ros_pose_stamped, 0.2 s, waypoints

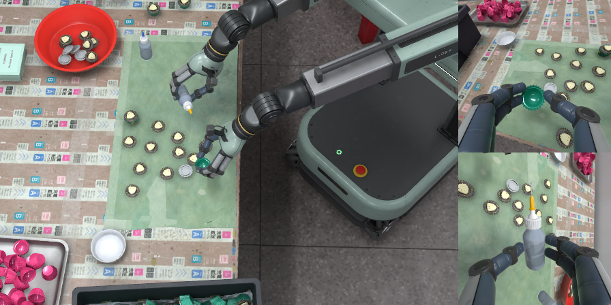R 661 -288 134, 58 -14 -80, 65 -51 56, 31, tips 0 -25 146, 12 24 146, -12 23 147. L 754 -120 110, 61 -28 -74, -55 -82 -15, 29, tips 0 22 145, 12 -22 146, -12 -25 147. Camera 1260 504 1755, -31 -32 -89, -72 69 0
right_pose: {position: {x: 0.6610, y: -0.2883, z: 0.1337}, orientation: {x: 0.837, y: 0.448, z: 0.236, w: 0.207}}
right_gripper: {position: 0.0306}
right_thumb: {thumb_x: 0.0000, thumb_y: -0.0245, thumb_z: 0.1457}
right_index: {index_x: 0.0115, index_y: 0.0237, index_z: 0.1463}
right_middle: {middle_x: -0.0115, middle_y: 0.0226, middle_z: 0.1468}
left_pose: {position: {x: 0.7536, y: -0.1205, z: 0.1097}, orientation: {x: 0.884, y: -0.297, z: 0.359, w: 0.037}}
left_gripper: {position: 0.0289}
left_thumb: {thumb_x: 0.0000, thumb_y: 0.0225, thumb_z: 0.1449}
left_index: {index_x: 0.0115, index_y: -0.0215, index_z: 0.1458}
left_middle: {middle_x: -0.0115, middle_y: -0.0255, middle_z: 0.1466}

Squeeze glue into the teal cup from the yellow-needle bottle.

right_pose: {position: {x: 0.6785, y: -0.2901, z: 0.1438}, orientation: {x: 0.770, y: 0.510, z: 0.300, w: 0.241}}
right_gripper: {position: 0.0159}
right_thumb: {thumb_x: 0.0000, thumb_y: -0.0197, thumb_z: 0.1437}
right_index: {index_x: 0.0115, index_y: 0.0205, index_z: 0.1456}
right_middle: {middle_x: -0.0115, middle_y: 0.0186, middle_z: 0.1458}
left_pose: {position: {x: 0.7547, y: -0.1202, z: 0.1099}, orientation: {x: 0.884, y: -0.297, z: 0.359, w: 0.037}}
left_gripper: {position: 0.0151}
left_thumb: {thumb_x: 0.0000, thumb_y: 0.0203, thumb_z: 0.1444}
left_index: {index_x: 0.0115, index_y: -0.0221, index_z: 0.1458}
left_middle: {middle_x: -0.0115, middle_y: -0.0208, middle_z: 0.1456}
